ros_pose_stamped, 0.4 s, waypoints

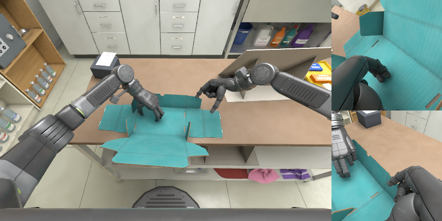R 452 -162 953, -36 46 -81, 86 50 -10, 54, tips 15 0 125, 15 95 126, 6 44 74, -10 40 66, -21 39 59. L 448 72 857, -6 2 -100, 33 94 0, 60, tips 15 -8 124, 24 -83 125, 6 -83 124, -10 -40 65, -22 -39 58. Base. Head 0 55. Camera 63 -1 1454, 57 0 -82, 0 -100 0
right_pose: {position: {x: 0.4520, y: -0.1616, z: 0.9528}, orientation: {x: -0.490, y: -0.816, z: -0.109, w: 0.286}}
right_gripper: {position: 0.0544}
right_thumb: {thumb_x: 0.0154, thumb_y: 0.0002, thumb_z: 0.1254}
right_index: {index_x: 0.0152, index_y: 0.0954, index_z: 0.1262}
right_middle: {middle_x: 0.0061, middle_y: 0.0437, middle_z: 0.0743}
right_ring: {ring_x: -0.0097, ring_y: 0.0400, ring_z: 0.0660}
right_little: {little_x: -0.0212, little_y: 0.0394, little_z: 0.0593}
left_pose: {position: {x: 0.4479, y: 0.0725, z: 0.8566}, orientation: {x: -0.167, y: -0.985, z: -0.004, w: 0.030}}
left_gripper: {position: 0.0601}
left_thumb: {thumb_x: 0.0148, thumb_y: -0.0079, thumb_z: 0.1239}
left_index: {index_x: 0.0235, index_y: -0.0834, index_z: 0.1253}
left_middle: {middle_x: 0.0064, middle_y: -0.0826, middle_z: 0.1237}
left_ring: {ring_x: -0.0096, ring_y: -0.0404, ring_z: 0.0648}
left_little: {little_x: -0.0215, little_y: -0.0392, little_z: 0.0581}
base: {forward: 0.0000, left: 0.0000, turn_left: 0.000}
head: {pan: 0.000, tilt: 0.960}

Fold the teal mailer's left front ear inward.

right_pose: {position: {x: 0.5060, y: -0.1728, z: 0.9198}, orientation: {x: -0.534, y: -0.781, z: -0.053, w: 0.320}}
right_gripper: {position: 0.0521}
right_thumb: {thumb_x: 0.0154, thumb_y: 0.0026, thumb_z: 0.1249}
right_index: {index_x: 0.0153, index_y: 0.0920, index_z: 0.1261}
right_middle: {middle_x: 0.0061, middle_y: 0.0428, middle_z: 0.0745}
right_ring: {ring_x: -0.0108, ring_y: 0.0400, ring_z: 0.0662}
right_little: {little_x: -0.0203, little_y: 0.0391, little_z: 0.0598}
left_pose: {position: {x: 0.4472, y: 0.0742, z: 0.8483}, orientation: {x: -0.166, y: -0.986, z: -0.008, w: 0.034}}
left_gripper: {position: 0.0606}
left_thumb: {thumb_x: 0.0152, thumb_y: -0.0090, thumb_z: 0.1241}
left_index: {index_x: 0.0236, index_y: -0.0842, index_z: 0.1254}
left_middle: {middle_x: 0.0064, middle_y: -0.0842, middle_z: 0.1249}
left_ring: {ring_x: -0.0097, ring_y: -0.0405, ring_z: 0.0649}
left_little: {little_x: -0.0211, little_y: -0.0391, little_z: 0.0575}
